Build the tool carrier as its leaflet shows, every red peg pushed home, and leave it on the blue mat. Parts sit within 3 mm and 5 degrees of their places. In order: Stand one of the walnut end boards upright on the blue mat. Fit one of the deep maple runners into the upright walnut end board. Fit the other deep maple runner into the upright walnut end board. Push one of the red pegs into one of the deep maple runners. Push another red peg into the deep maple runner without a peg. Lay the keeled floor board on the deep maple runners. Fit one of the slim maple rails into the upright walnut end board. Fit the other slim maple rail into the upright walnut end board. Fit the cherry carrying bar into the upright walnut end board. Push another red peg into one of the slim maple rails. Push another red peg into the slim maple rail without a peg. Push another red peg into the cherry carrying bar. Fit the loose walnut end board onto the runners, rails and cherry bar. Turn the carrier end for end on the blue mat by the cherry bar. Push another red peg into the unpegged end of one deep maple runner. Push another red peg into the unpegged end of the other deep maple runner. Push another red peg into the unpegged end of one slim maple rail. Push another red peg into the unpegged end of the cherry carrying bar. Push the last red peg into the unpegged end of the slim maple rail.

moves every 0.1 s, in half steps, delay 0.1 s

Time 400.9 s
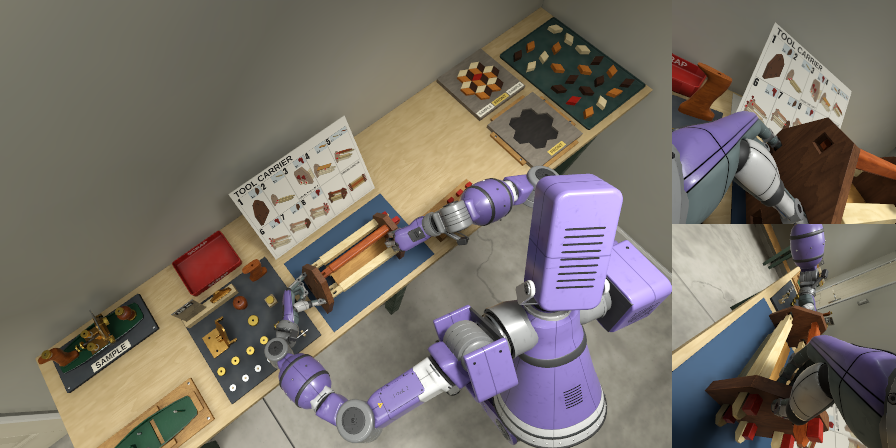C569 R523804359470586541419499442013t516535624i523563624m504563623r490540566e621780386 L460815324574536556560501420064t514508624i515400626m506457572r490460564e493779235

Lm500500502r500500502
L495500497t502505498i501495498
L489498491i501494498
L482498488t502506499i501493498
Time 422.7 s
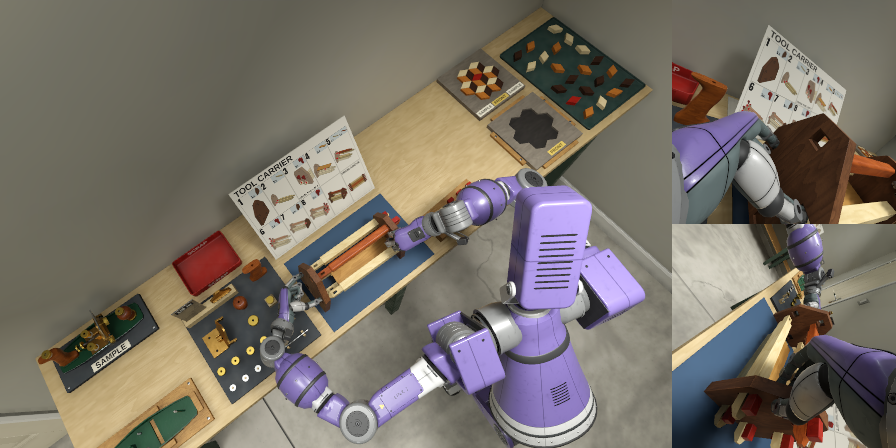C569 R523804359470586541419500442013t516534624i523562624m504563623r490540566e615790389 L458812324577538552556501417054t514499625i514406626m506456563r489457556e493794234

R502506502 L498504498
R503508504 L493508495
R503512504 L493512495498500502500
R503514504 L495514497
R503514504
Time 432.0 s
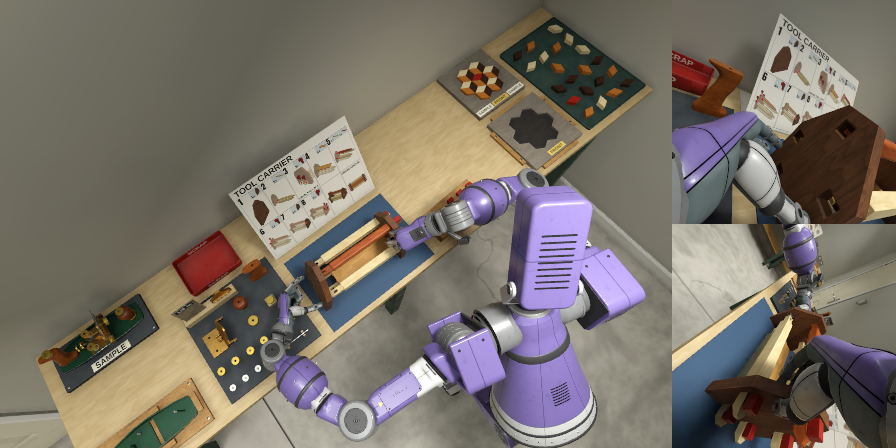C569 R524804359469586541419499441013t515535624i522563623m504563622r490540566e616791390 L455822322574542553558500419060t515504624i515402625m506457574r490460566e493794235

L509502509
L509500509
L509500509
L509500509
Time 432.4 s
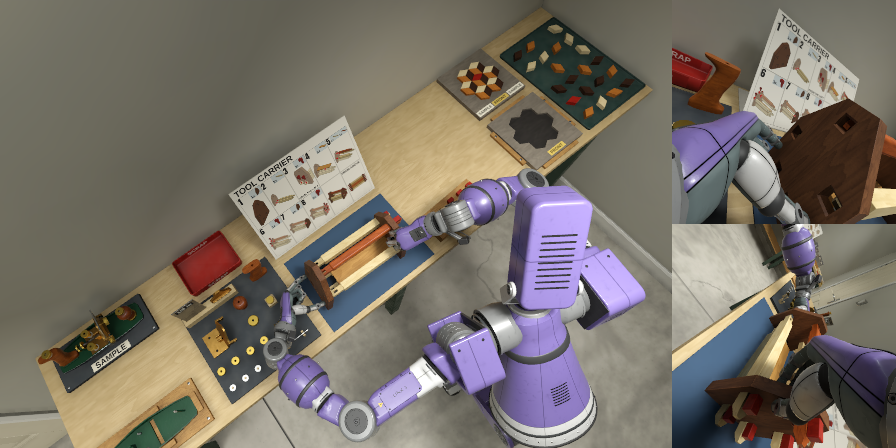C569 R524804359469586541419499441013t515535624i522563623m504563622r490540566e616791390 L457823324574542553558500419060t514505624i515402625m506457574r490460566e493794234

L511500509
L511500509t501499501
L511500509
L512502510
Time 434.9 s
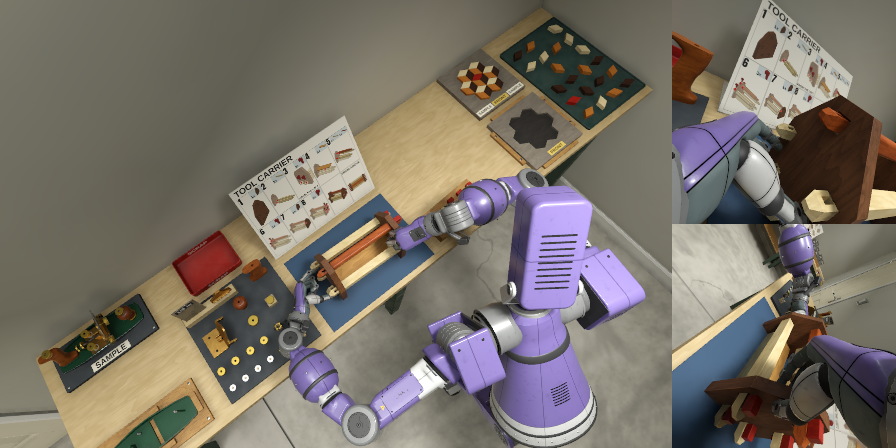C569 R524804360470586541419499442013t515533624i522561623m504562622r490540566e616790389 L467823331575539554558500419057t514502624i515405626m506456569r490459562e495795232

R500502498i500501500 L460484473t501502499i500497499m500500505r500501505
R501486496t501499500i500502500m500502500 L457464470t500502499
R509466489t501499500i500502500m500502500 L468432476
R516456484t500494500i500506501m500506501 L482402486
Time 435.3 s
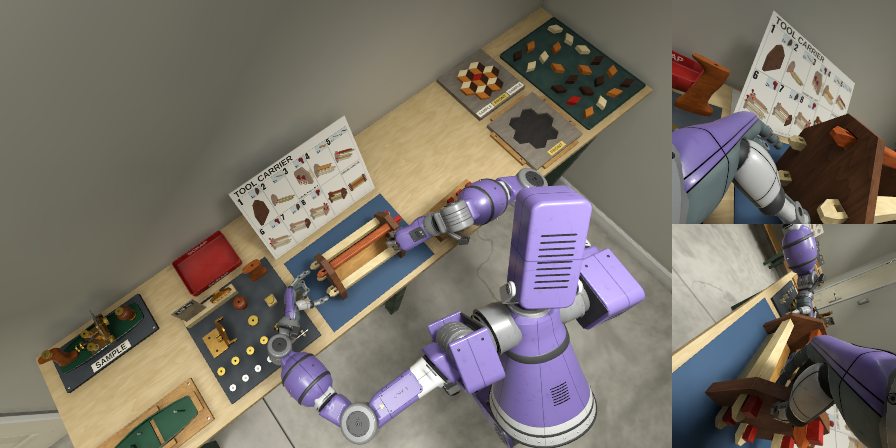C569 R524803359470586541419499442019t515530625i523564623m504564622r490540566e616790389 L459818326574539554559500419059t515503624i515402625m506457574r490460566e494794233

R535452493t500489499i501508501m501508502 L495386497498502502500
R556454510t500491499i501507501m502507502 L507386507497502505500e495486505
R576470540t500496500i501503501m502503502 L532402530492506515500e490486512
R585490561 L556426553488510528500e486480516
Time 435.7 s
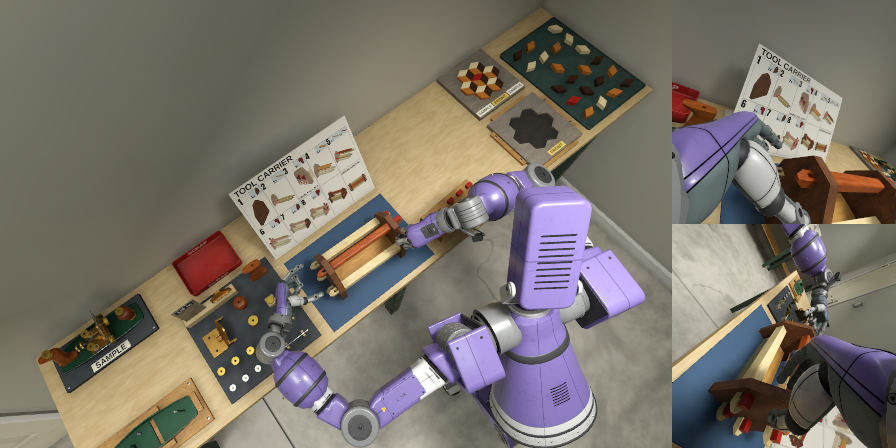C569 R533794359470586541419499441036t515521624i523572624m505572624r490540566e619785391 L459796326574542553558500419059t515504624i515402625m506457574r490460566e493791233

R591500574 L577456572483514539500e483480523
R591502574 L586484579482516543500
R586502569i500501500m500501500 L583504575484516543500
R577502562 L574518566487514538500
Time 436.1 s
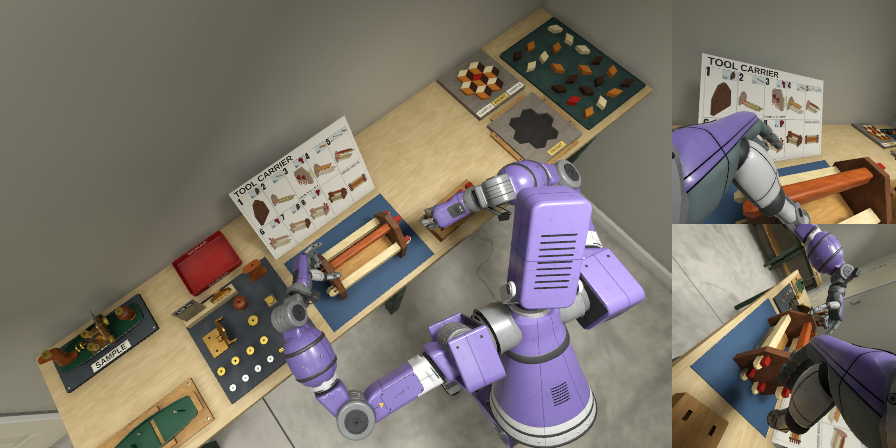C569 R552793373469586541419499441036t515521624i524572625m506572625r490540566e639789395 L474789340563567539549505413059t515504624i515402625m506457574r490460566e490787238

R562500550 L551532545491508525500
R545500536 L528538524496504513500
R523500519 L509528507499502504500
R507500507
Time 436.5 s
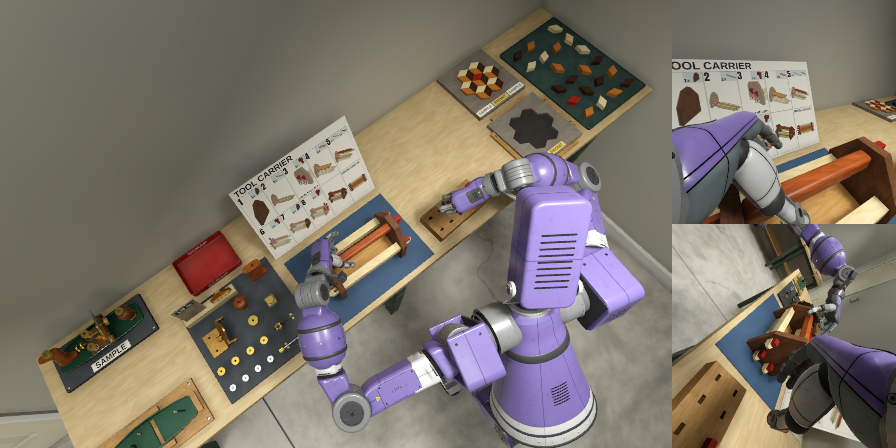C569 R563793383470586541419499441037t515521624i524573625m506573625r490540566e654792394 L483796348553578531543507410059t515504624i515402625m506457574r490460566e487784242

R500500502
hold
R500500500
R500490500e498494498 L500490500e501482496
R500474500e494484497 L500474500e503456494
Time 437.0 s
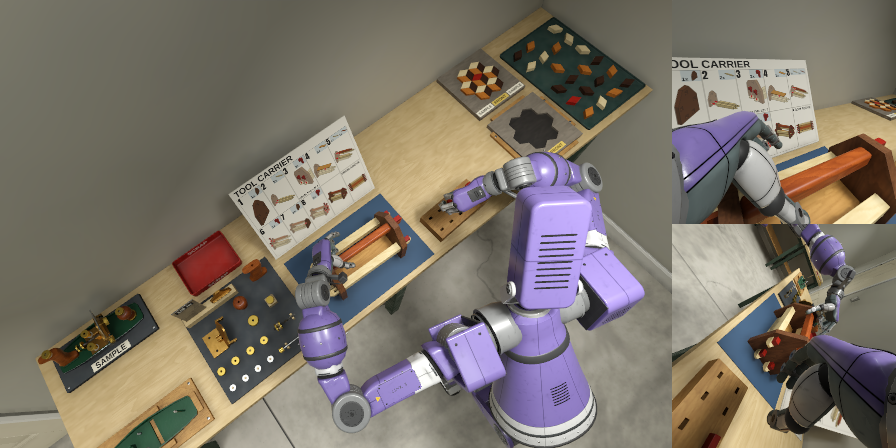C569 R564793383470586541419499441037t515521624i524573625m506573625r490540566e655792394 L483796347553579531543507410059t515504624i515402625m506457574r490460566e487784242

R500458498e489474495 L500458500e503440494
R500448498e485466496 L500448500500500502500e503436495
R500450500e489466495 L500450500e501442496
R500458500502500500500e493466495 L500458500e501448496
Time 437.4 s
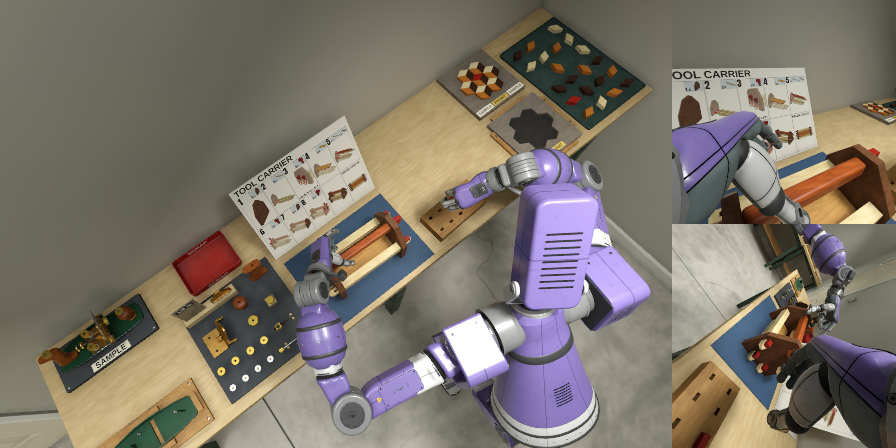C569 R564785383470586541419499441037t515521624i524573625m506573625r490540566e653787393 L483788347553579532543508410059t515504624i515402625m506457574r490460566e488774241

R500460500e495468495 L500460500e502452498
R500460500e495466495 L500460500e502452498
R500460500e497466494 L500462500e502452498
R500464500e497468494 L500464500e502452498
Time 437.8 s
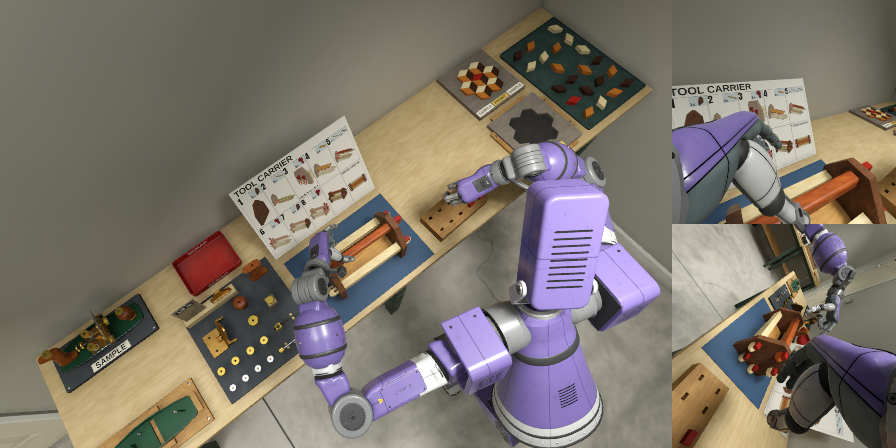C569 R564776383470586542419500441037t515521624i524573625m506573625r490540566e652779392 L483779347553579532543508410059t515504624i515402625m506457574r490460566e488763241

R498468500e497472492 L498466500e502450498
R498478502498500500500e499480492 L498478500e503448495
Re499494494 L500494502e502466498
hold
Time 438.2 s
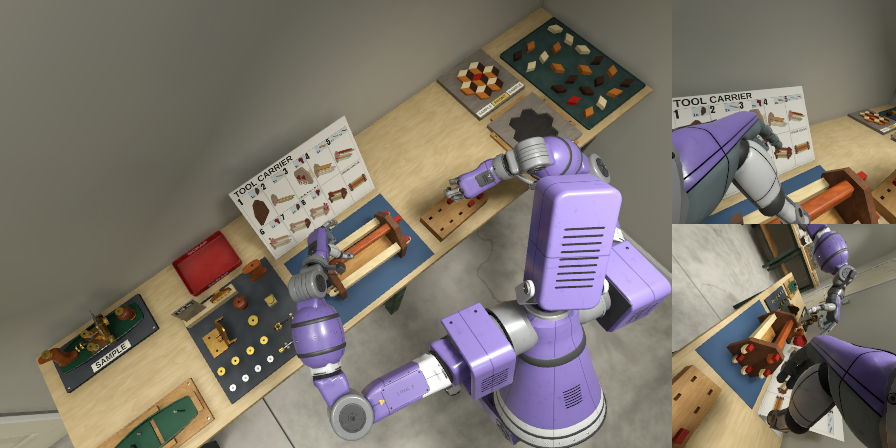C569 R564770383470586541419500441037t515521624i524573625m506573625r490540566e651774391 L483773347553579532542508410059t515504624i515402625m506457574r490460566e488753240

hold
hold
hold
B500500502
R500500500 B501499509
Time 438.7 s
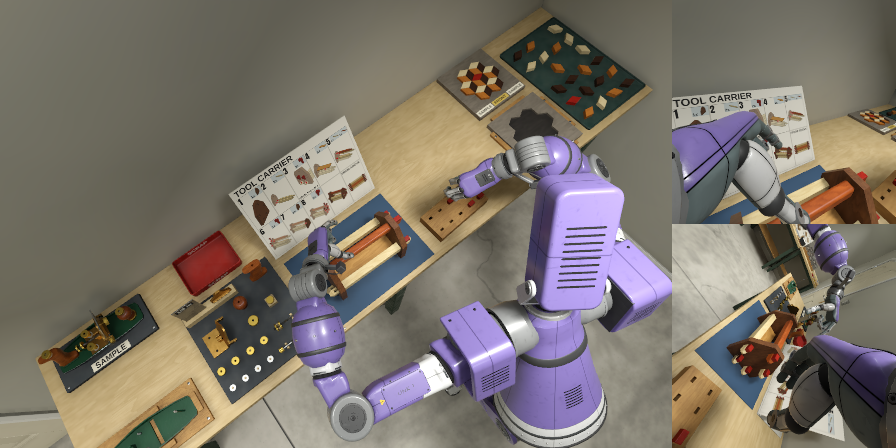C569 R564770383470586541419499441037t515521624i524573625m506573625r490540566e651774391 L483773348553579532543508410059t515504624i515402625m506457574r490460566e488751240

B502497520
B504495533
B505494544
B507493554
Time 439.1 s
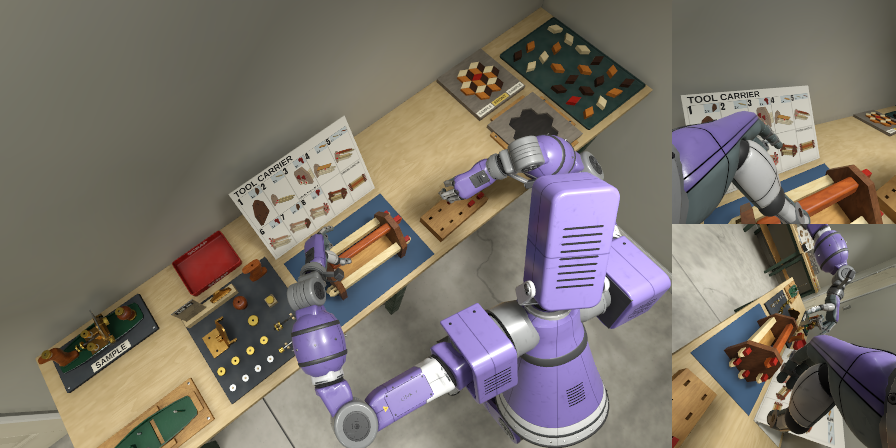C569 R560770382468586540421499438037t515521624i524573625m506573625r490540566e646774394 L481773343552579534546508412059t515504624i515402625m506457574r490460566e491751235

B508492564
B509491571
L500500500 B509490576
B509490579
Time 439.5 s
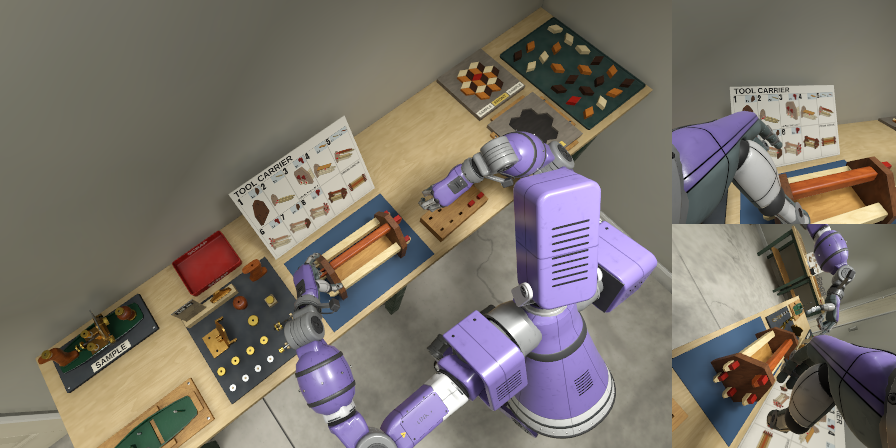C569 R543770375461586533434499424037t515521624i524573625m506573625r490540566e626774403 L472773322544579543562508422059t515504624i515402625m506457574r490460566e502751219

B510490582
L500500500500500498500 B510490583
B510490580
B509490575
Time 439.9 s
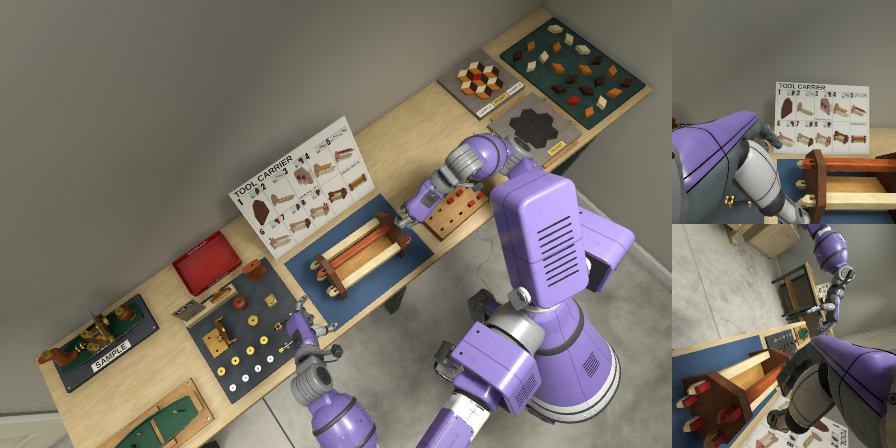C569 R524770363455586523454499411037t515521624i524573625m506573625r490540566e599774409 L468773295533578552578508438059t515504624i515402625m506457574r490460566e521751201

B508491568
B507492561
B506494551
B505495541
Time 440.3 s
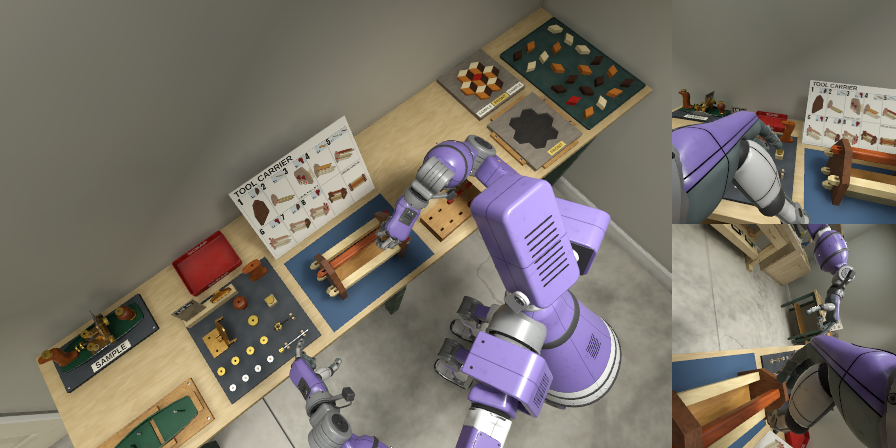C569 R512770351451586514470499405037t515521624i524573625m506573625r490540566e575774409 L469773274524578557588507453059t515504624i515402625m506457574r490460566e540751190

B503496529
B502498516
hold
hold
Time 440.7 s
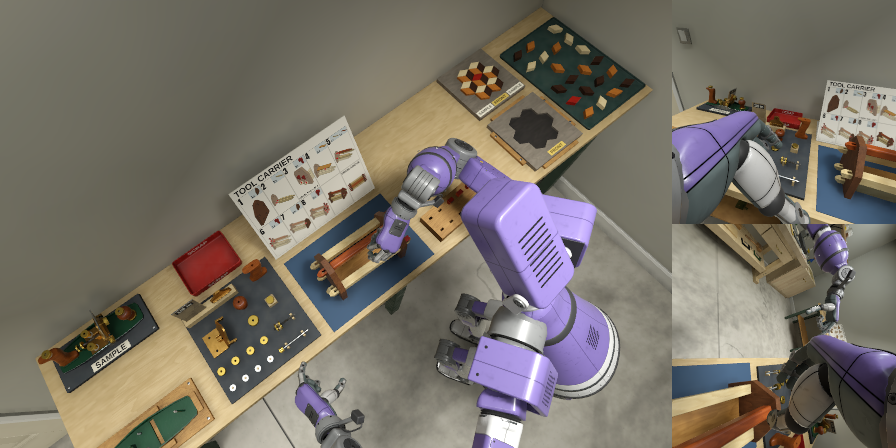C569 R506770342450586509481499402037t515521624i524573625m506573625r490540566e564774407 L471773261517578560593507463059t515504624i515402625m506457574r490460566e549751186

hold
hold
R500498500498512498500t500498500i500502500m500502500 L503490518495502505500
R496496501495524497500 L503482538487506508500
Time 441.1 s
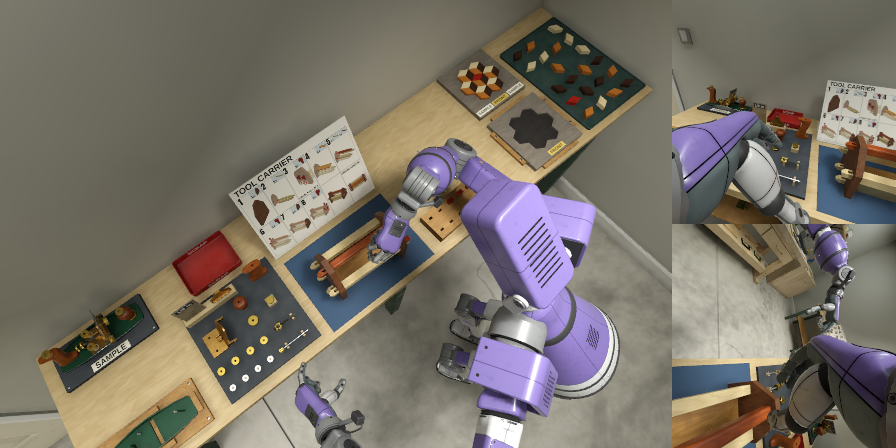C569 R505770342450586509481499402037t515521624i524573625m506573625r490540566e564774407 L471773261517578560593507463059t515504624i515402625m506457574r490460566e549751186

R494494501495538493500 L507472564480508513500
R494494503493548491500 L509462579474510518500
R494492503490556489500 L511456591471512522500
R492490503490560489500 L510452598469512525500
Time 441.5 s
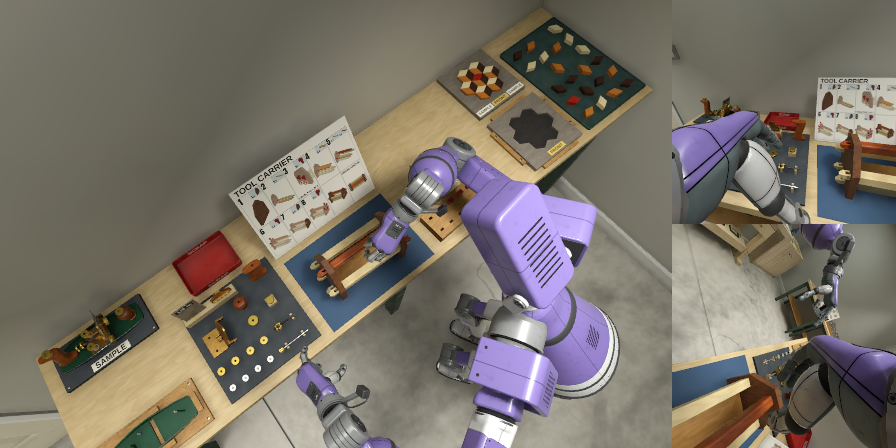C569 R505769342457589517457497410041t515519624i524575625m506575625r490540566e563771406 L472768271513587548590510457059t515504624i515402625m506457574r490460566e539756190

R490492503490560489500 L509454594469510523500e386520593
R490492503490560489500 L508458586471510520500e404498592
R492492503490560489500e479458483 L509468567476508517500e430488578
R492492503491558491500e491434491 L507478548484506512500
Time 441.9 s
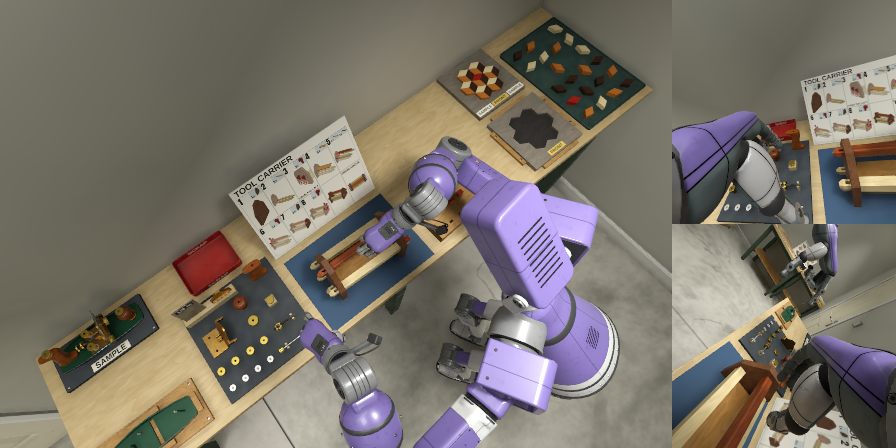C569 R504768343472593525427496432041t515519624i524575625m506575625r490540566e558765403 L473760288503595530585514449059t515504624i515402625m506457574r490460566e516761208

R491492505489558493500e502420498 L503488524
R491496507489560493500e501430496
R491498507487560496500e501434492
R489502508488560498500e505434489
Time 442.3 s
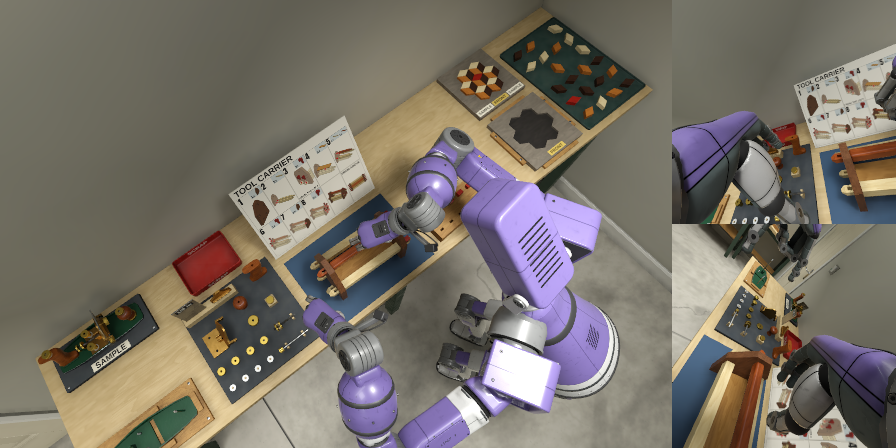C569 R503766345491596526404498473041t515519624i524575625m506575625r490540566e557751402 L474756296496598520582514445059t515504624i515402625m506457574r490460566e510760216

R490504512486560500500e509436491 L500500500
R491508511486560500500e506444487
R491510511486558502500e506446483
R489512510486560504500e503450479
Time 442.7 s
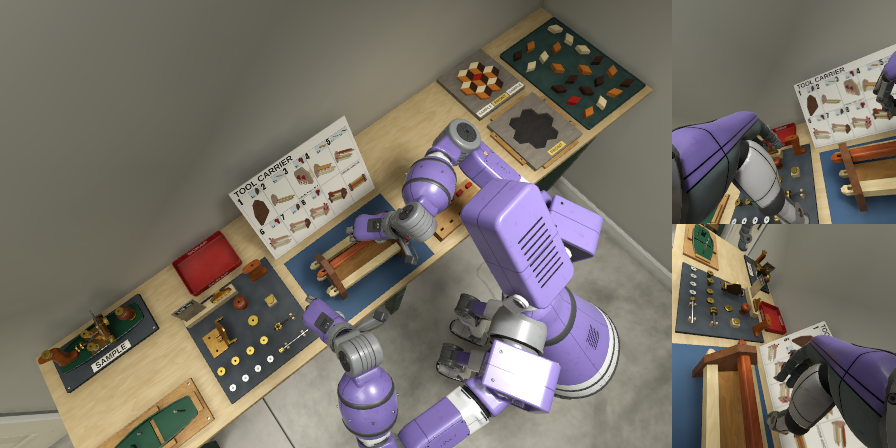C569 R501767346501598520401499511041t515519624i524575625m506575625r490540566e558739399 L474756296497598521582514445059t515504624i515402625m506457574r490460566e510760215

R490516512487560506500e503456479
R491518511489560508500e501458476
R491522511489558508500e497470476
R490530512489556508500e487492480
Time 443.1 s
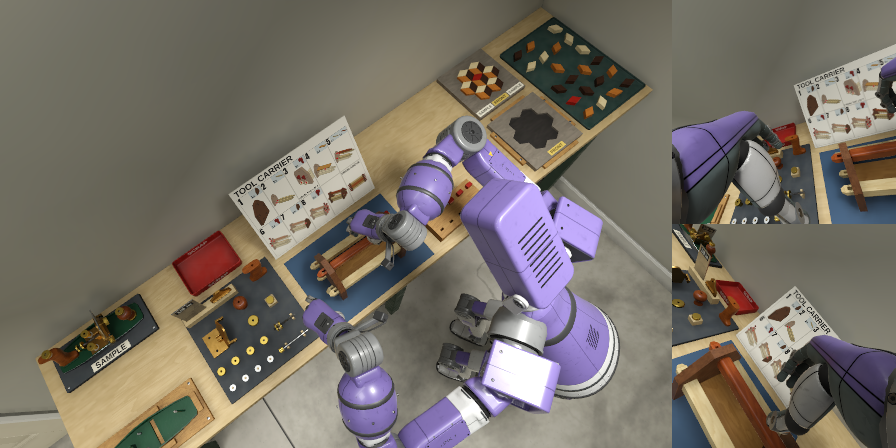C569 R499770348504600509414499552041t515519624i524575625m506575625r490540566e559729395 L474756296497598521582514445059t515504624i515402625m506457574r490460566e510760215

R486560518491546507500e482518490
R485584520495532505500e485522496
R488584516496518503500e488522498
R493558507498508502500e492516499
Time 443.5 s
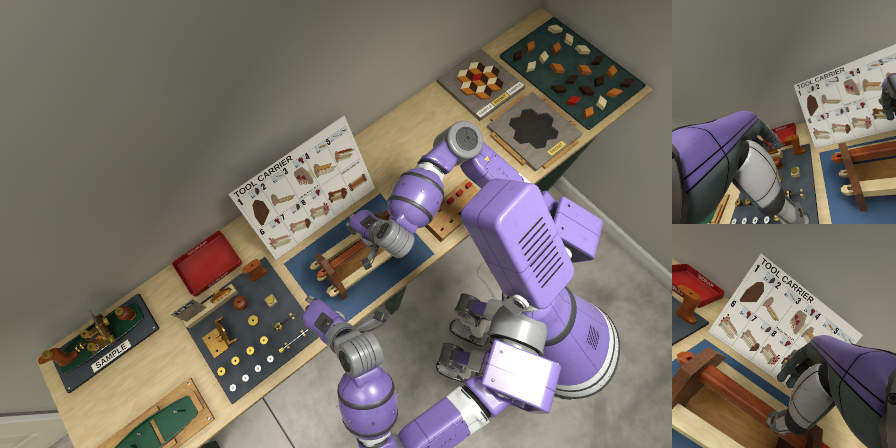C569 R496782352501600501440500580041t515519624i524575625m506575625r490540566e556730392 L474756296497598521582514445059t515504624i515402625m506457574r490460566e510760215

R500532500
hold
R500500500
hold
